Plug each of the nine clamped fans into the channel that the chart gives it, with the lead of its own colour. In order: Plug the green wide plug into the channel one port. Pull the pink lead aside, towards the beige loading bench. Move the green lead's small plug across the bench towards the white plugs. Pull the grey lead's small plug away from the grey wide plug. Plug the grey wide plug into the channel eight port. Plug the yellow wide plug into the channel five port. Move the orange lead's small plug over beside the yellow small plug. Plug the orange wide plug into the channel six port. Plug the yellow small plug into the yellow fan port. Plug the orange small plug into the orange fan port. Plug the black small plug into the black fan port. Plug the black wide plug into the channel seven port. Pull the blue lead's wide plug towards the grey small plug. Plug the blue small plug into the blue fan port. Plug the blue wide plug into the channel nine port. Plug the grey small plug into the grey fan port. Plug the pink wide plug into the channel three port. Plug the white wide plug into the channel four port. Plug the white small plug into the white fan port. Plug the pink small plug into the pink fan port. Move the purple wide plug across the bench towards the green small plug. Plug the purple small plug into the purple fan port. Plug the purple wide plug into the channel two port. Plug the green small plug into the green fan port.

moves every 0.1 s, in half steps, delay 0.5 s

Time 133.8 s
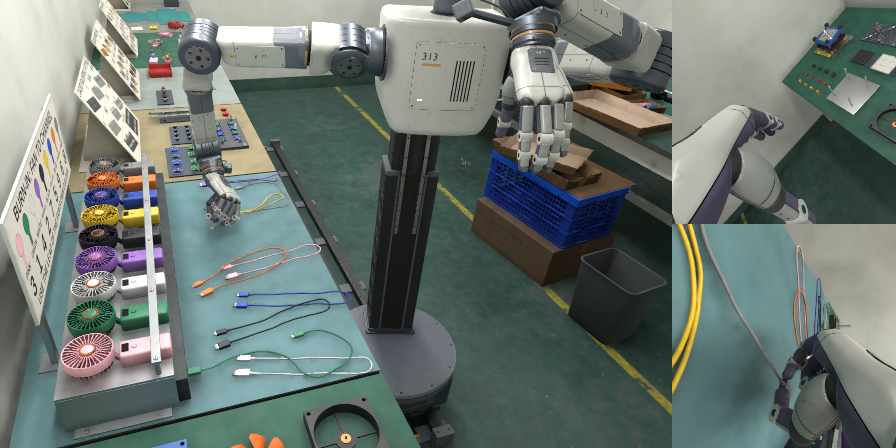C533 R433691539473579445590500456003t518534606i518560607m506545563r490542556l478542551e430575549 L573574421500600500496500600096t515512623i521394624m504394625r487393622l472396602e644554476

R533404554498516499500t501511495i501489494
R527406558499518497500t501514493i502487493
R520408563501518498500t502516491i503485491
R506416570510518498500t502517490i503484490
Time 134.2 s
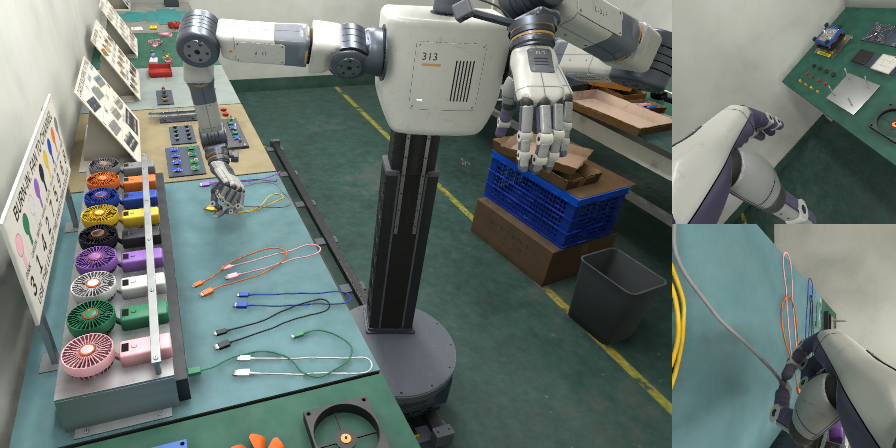C533 R436682544469579447587500450003t518534606i519559608m506545563r490543556l478542551e431570546 L573574421500600500496500600096t515512623i521394624m504394625r487393622l472396602e644554476

R492422579519518497500t503519489i503482488
R478430584526518496500t503520488i503481487
R472438588528520495500
R463450580528520497500e502490495
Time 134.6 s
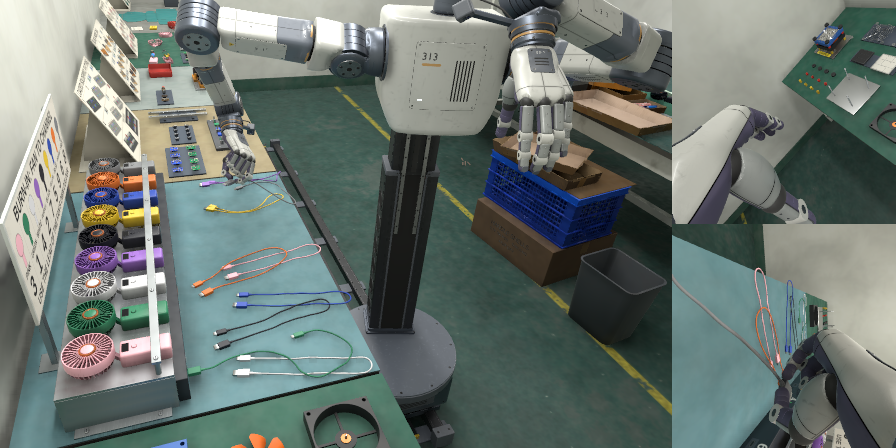C533 R442663555464579450580499440003t518534606i519559608m506545563r490543556l478542551e432562541 L573574421500600500496500600096t515512623i521394624m504394625r487393622l472396602e644554476

R449462572527520499500
R428484556522518501500t501518489i503483489r500501499
R410508541514518504500t501515492i503486492m500500499
R404536526507518505500t500511494i501490494l500501499
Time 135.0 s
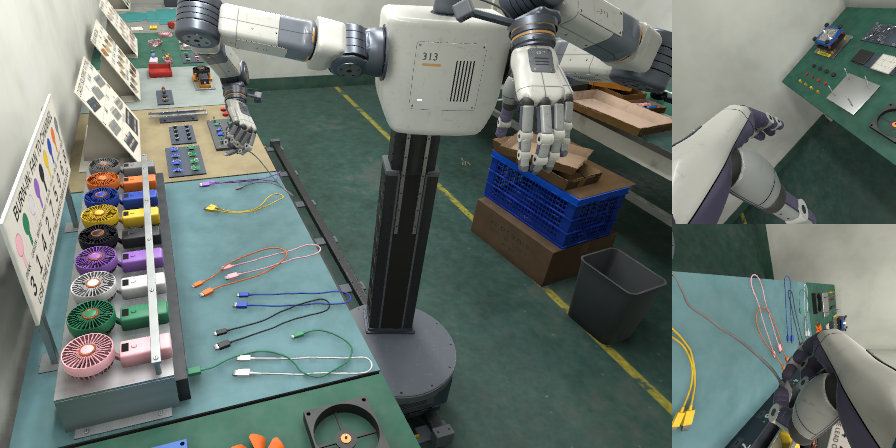C533 R440649570460585466572506431003t518534607i518559608m506545563r490543556l478542551e433559537 L573574421500600500496500600096t515512623i521394624m504394625r487393622l472396602e644554476

R411562514503516508500t501513493i502488493
R433586508495518507500t501515491i503486491
R455600504488518508500t501517490i503484490m500500501l500500501
R471610501483518508500t501519489i503483488
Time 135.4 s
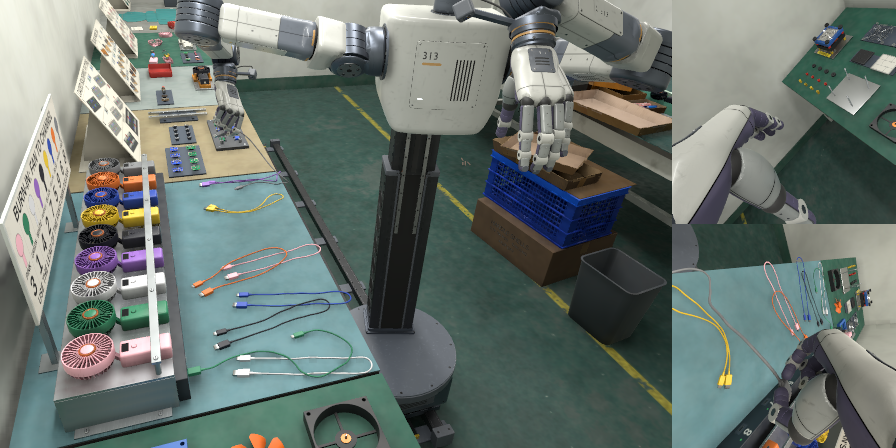C533 R429643584458590485563517424003t518534607i519560608m506545563r490543556l478542551e434558537 L573574421500600500496500600096t515512623i521394624m504394625r487393622l472396602e645554476

R477614499482518507500t502520488i502481487
R478614490480518506500
R478612480479516508500
R481596459477514507500
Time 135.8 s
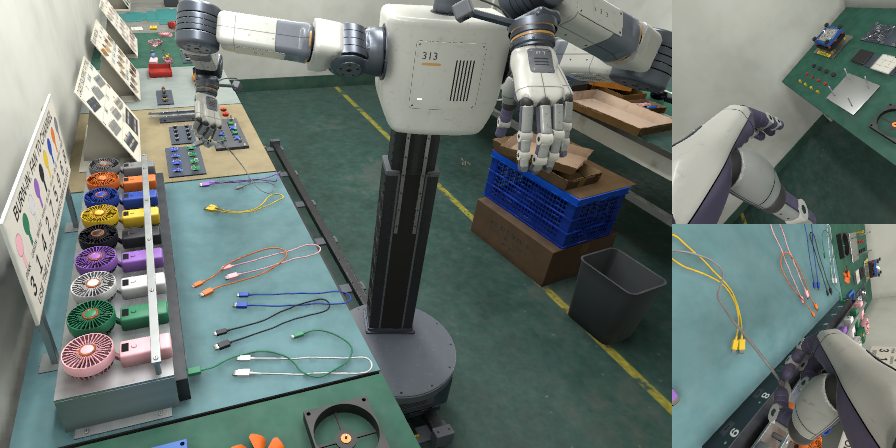C533 R413655587454588490553518417003t518534607i520560608m506545562r490544555l478542550e432564542 L573574421500600500496500600096t515512623i521394624m504394625r487393622l472396602e645554476

R483582438473512506500
R481556424475508502500
R479538423481504498500
R471526442
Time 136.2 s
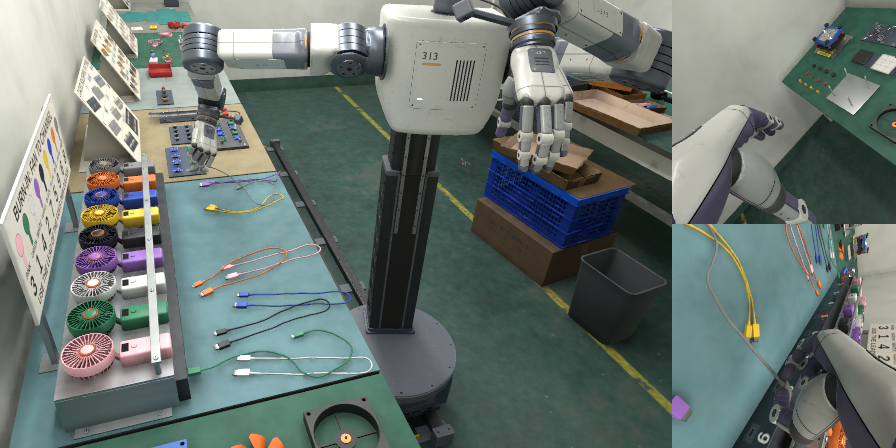C533 R408676586449584485543509410003t517534607i519560608m506545563r490544555l478542551e430578554 L573574421500600500496500600096t515512623i521394624m504394625r487393622l472396602e645554476

R467524466t503517491i503484490m500500499l501500500
R476516490t502513493i502487492l501500499
Rt502510494i502490494
hold
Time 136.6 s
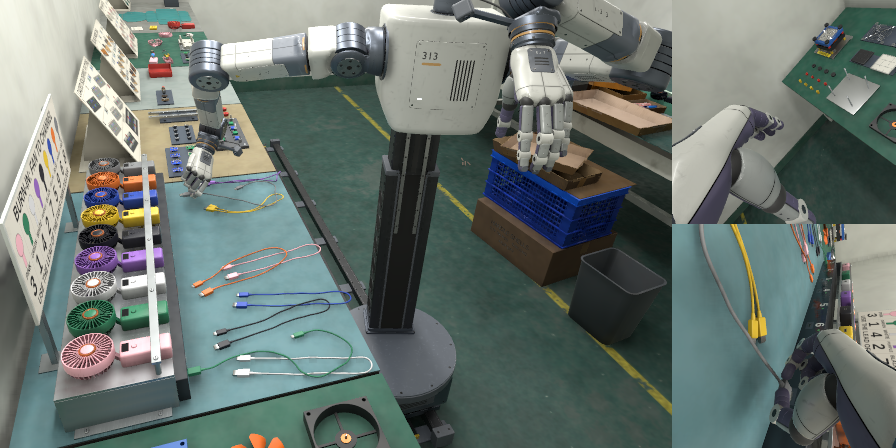C533 R404690574445580475536496407003t517534607i519560608m506545563r490544555l478542551e432589559 L573574421500600500496500600096t515512623i521394624m504394625r487393622l472396602e645554476

hold
Rt500510495m500500501l500500501
hold
R498500499
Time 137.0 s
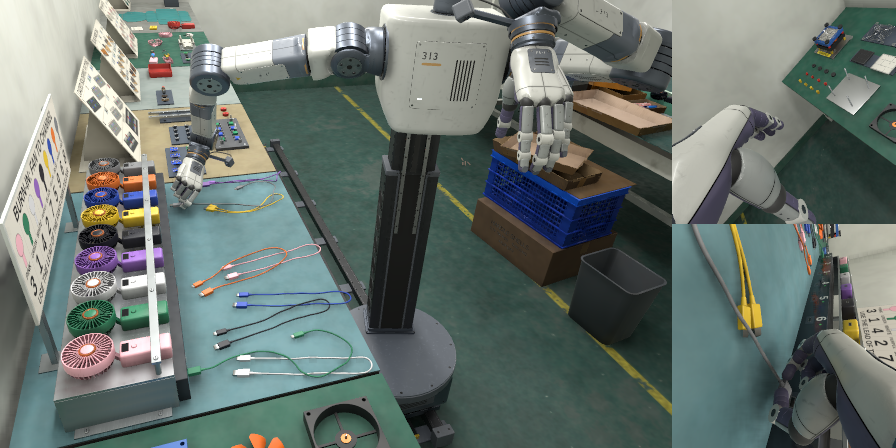C533 R399694568446580473536493407004t518533607i518560608m506545562r490544555l478542550e432592559 L573574421500600500496500600096t515512623i521394624m504394625r487393622l472396602e645554476

R496498498507498503500
R495496496514494504500
R495496496514494504500
R495500498
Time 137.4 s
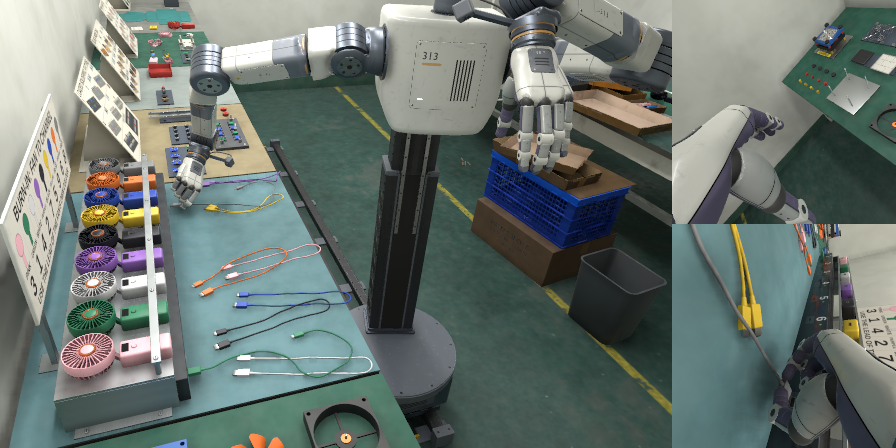C533 R399694568446580473536493407004t519533607i518560608m506545562r490544555l478542551e432592559 L573574421500600500496500600096t515512623i521394624m504394625r487393622l472396602e645554476

R494500499
R494500499
R494500499
R493500497
